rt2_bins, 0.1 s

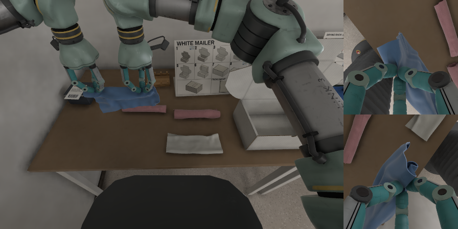R 481 99 309, 0 0 -100, -100 0 0, 5, tips 0 -5 145, 11 8 147, -10 8 147. L 481 248 309, 0 0 -100, 100 0 0, 4, tips 0 5 145, 10 -8 147, -10 -8 147. Base. Head 0 50. Camera 104 3 624, 64 0 -77, 0 -100 0

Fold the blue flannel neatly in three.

0 128 128 128 128 128 128 255 128 128 128 128 128 128 128 128 128 128 128 128 128 128 128 255 128 128 128 128 128 128 128 128 128 128 128 128 128 128
